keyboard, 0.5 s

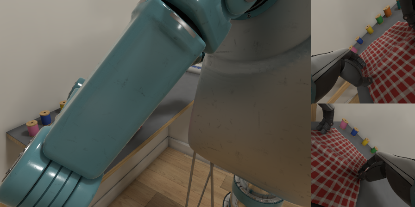R -122 424 699, -1 100 0, -84 -1 55, 0, tips 14 47 123, 21 54 125, 4 43 123. L -235 430 547, -1 100 1, 84 1 -55, 42, tips 15 -18 125, 21 -74 126, 4 -74 126. Base. Camera 461, 1 47 88, 100 -3 0

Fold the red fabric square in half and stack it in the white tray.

L> f13 x7 thumb 0 -2 0 index 0 0 -1 middle 0 0 -1
